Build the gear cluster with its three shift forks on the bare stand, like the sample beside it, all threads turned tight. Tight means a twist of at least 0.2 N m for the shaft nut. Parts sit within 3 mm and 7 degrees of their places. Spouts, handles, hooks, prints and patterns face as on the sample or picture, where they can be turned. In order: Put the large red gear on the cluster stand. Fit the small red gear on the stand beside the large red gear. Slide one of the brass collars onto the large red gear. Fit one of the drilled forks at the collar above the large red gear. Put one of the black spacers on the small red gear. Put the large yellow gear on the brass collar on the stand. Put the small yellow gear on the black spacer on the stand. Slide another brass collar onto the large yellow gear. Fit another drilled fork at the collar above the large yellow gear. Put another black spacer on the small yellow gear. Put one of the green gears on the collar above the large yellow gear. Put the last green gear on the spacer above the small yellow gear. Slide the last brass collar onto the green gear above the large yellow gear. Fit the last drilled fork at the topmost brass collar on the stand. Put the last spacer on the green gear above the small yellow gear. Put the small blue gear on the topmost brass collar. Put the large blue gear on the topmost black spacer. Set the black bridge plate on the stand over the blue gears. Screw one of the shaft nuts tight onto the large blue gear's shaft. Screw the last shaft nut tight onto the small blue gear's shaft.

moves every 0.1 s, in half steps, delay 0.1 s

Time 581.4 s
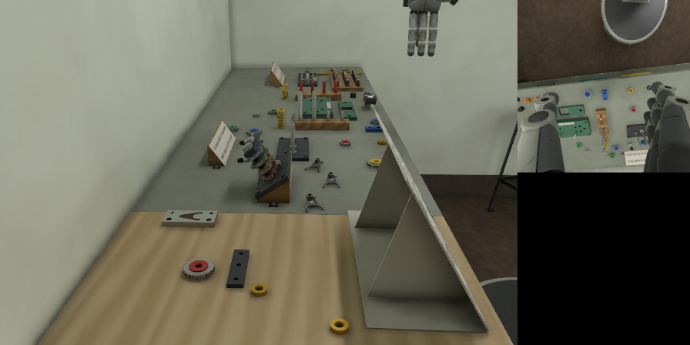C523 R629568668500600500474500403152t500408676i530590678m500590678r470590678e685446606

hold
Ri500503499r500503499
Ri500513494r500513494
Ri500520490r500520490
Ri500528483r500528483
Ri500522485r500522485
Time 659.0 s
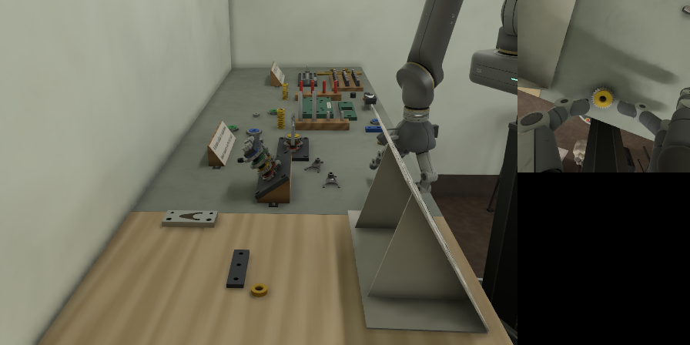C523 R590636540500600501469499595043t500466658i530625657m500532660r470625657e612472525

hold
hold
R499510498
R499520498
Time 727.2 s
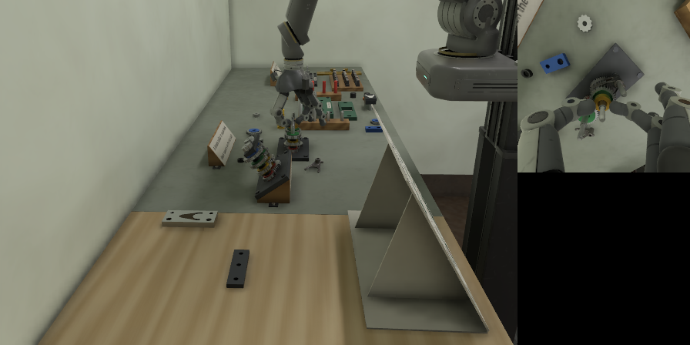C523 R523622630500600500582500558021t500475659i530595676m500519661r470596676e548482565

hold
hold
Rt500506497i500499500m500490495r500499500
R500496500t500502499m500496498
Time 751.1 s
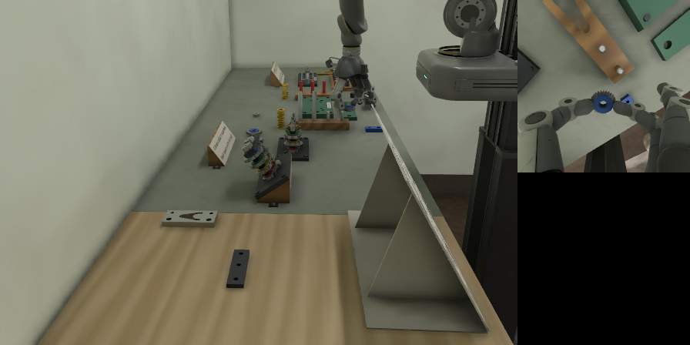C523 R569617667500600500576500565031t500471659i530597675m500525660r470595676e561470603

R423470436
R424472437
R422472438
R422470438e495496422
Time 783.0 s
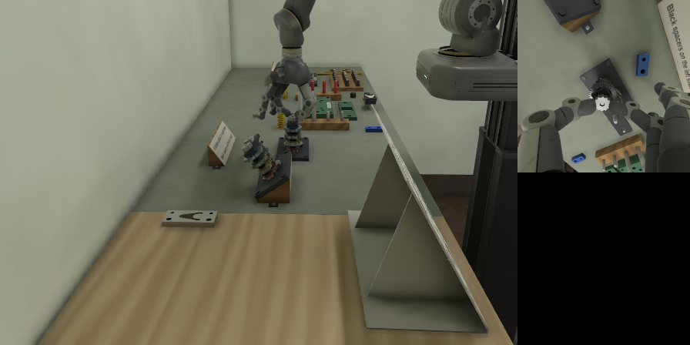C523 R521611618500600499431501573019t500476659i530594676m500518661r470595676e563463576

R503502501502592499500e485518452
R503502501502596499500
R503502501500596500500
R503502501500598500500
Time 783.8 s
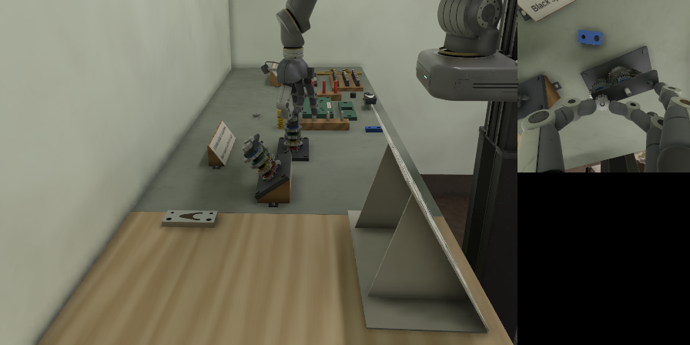C523 R522611618500600500565500576019t500476659i530594676m500518661r470594677e557473556

R502502499502596499500
R502502499502598499500
R502502499500598500500
R502502499500596500500
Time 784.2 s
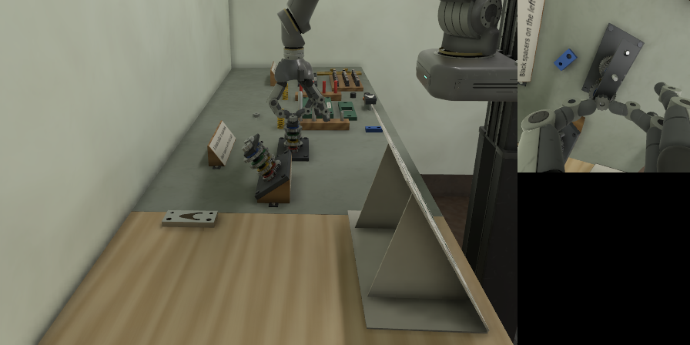C523 R522611618499600500599501511019t500476659i530594676m500518661r470594677e554482546

R502502499499596498500
R501502497499596498500
R501502497500594500500
R502502499500582500500e491550465
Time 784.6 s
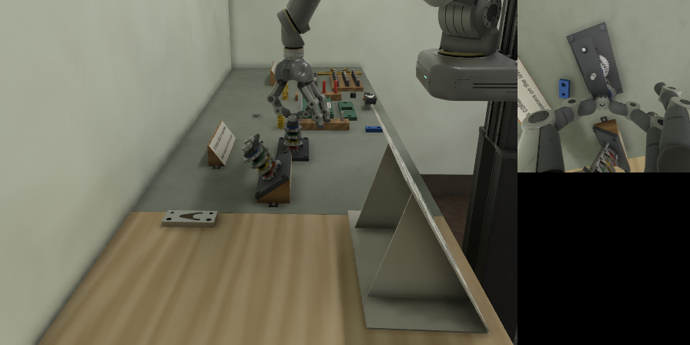C523 R522611617500600500581500441019t500476659i530594676m500518661r470594677e552492537

R500502500500564500500
R500502500500536500500
hold
R500502500499500498500
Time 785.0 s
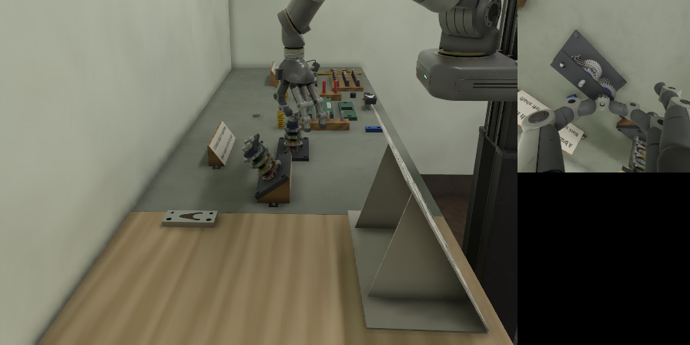C523 R522611617499600500559501419019t500476659i530594676m500518661r470594677e551497533

hold
hold
R500500500t500514493m500479488
R498498501500494500500t500505498m500492497
R498496501500472500500t500499500m500501500
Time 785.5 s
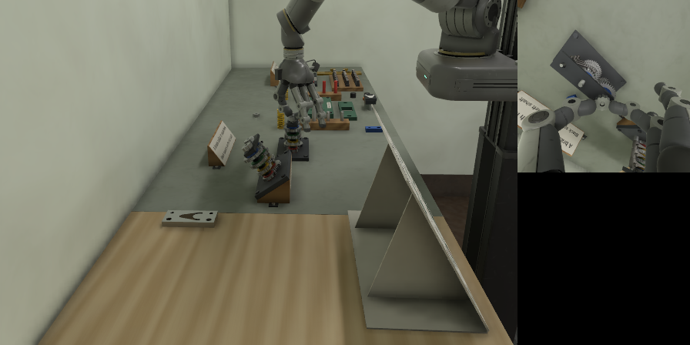C523 R522611617500600500560500420019t500476659i530594676m500518661r470594677e551497534

R499498503500446500500t500497500m500502500
R501498502500420500500t500496500m500504500
R501500502500402500500i500502499m500505500r500502499
R500500500500394500500t500499499i500516492m500504499r500516491
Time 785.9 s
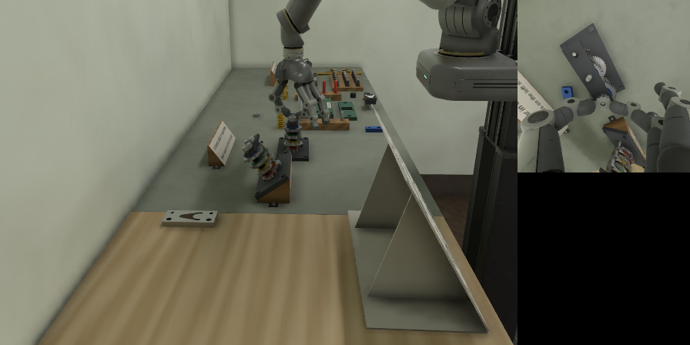C523 R522611617500600500590500456023t500474659i530594676m500521661r470594677e552488540

R500500500500392500500t500501499i500520489m500502499r500523487
R500498500500392500500i500517490r500523485
R501498502500394500500i500516489r500515489
R501500502500394500500t500501500r500506495
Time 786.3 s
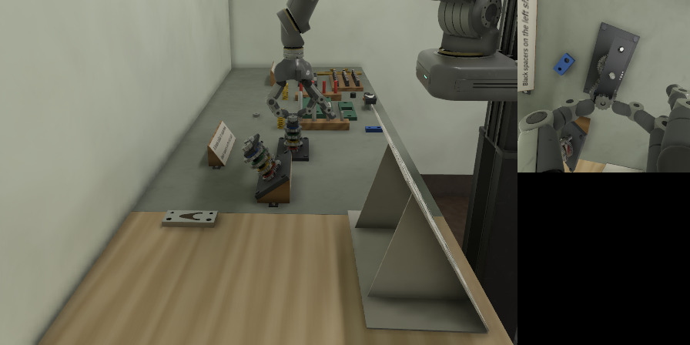C523 R522611618500600500593500537026t500474658i530613666m500523660r470618663e556477550

R501500502500394500500i500508493r500507494
R500498500500394500500i500503497r500505496
R500498500500394500500r500504496
R498500501500394500500
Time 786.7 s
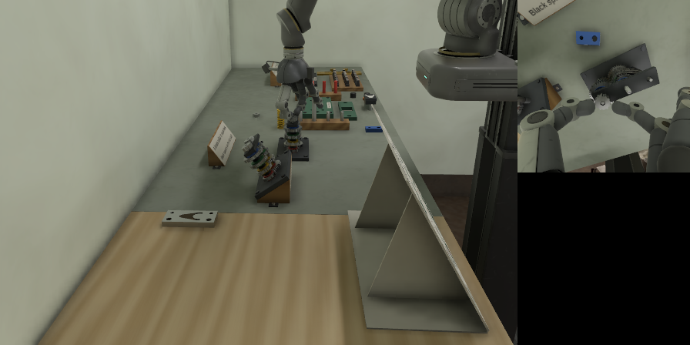C523 R522610618500600500536500593025t500474658i530623658m500523660r470623659e559469562

R498500501499394498500i500501499
R500500500499394498500
R500500500500394500500e515482544
R500500500500394500500
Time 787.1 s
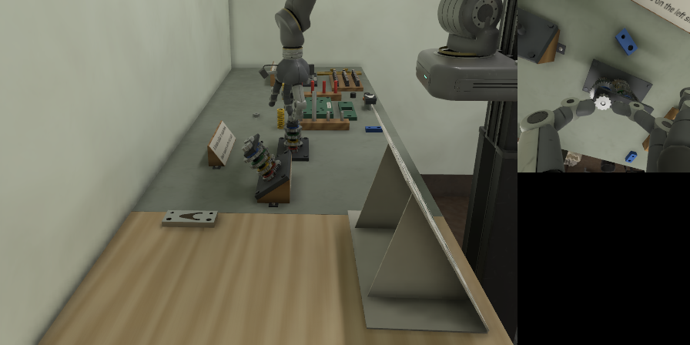C523 R522611618500600500456500590025t500474658i530624657m500523660r470624657e563464572

R500500500500392500500
R498498501498394501500
R500500500500394500500
R499500498500394500500
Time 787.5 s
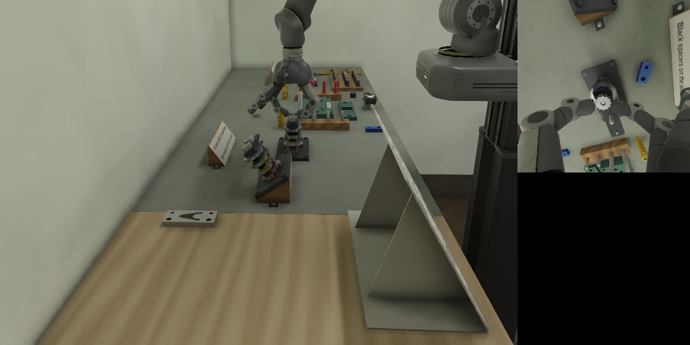C523 R522611618500600500404500528025t500474658i530624657m500523660r470625657e567460583

R501500497499394498500e511494534
R500498500500394500500
R500500500500394500500
R502500499500394500500
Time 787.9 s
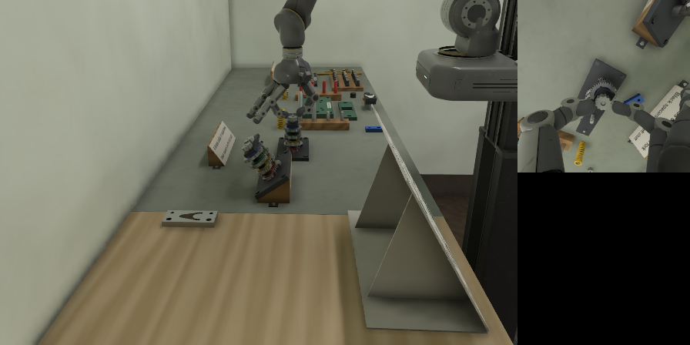C523 R521610617500600500415500448025t500474658i530625657m500523660r470625657e570459591

R502500499500394500500
R502500499500394500500
R500500500499394498500
R500500500499394498500e511502532
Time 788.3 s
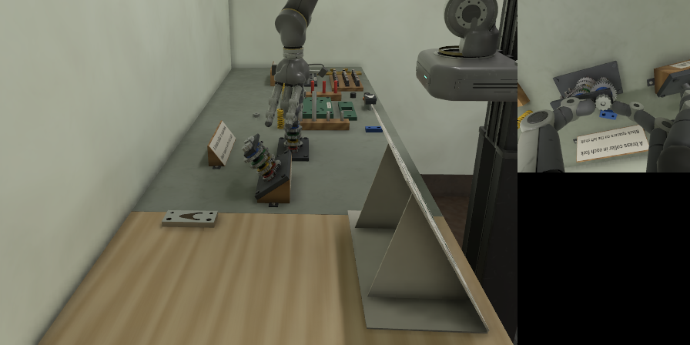C523 R522611617500600500481500402025t500474658i530625657m500523660r470625657e573459600

R500500500500398500500
R502500499500414500500
R502500499498432501500
R502502499498450501500
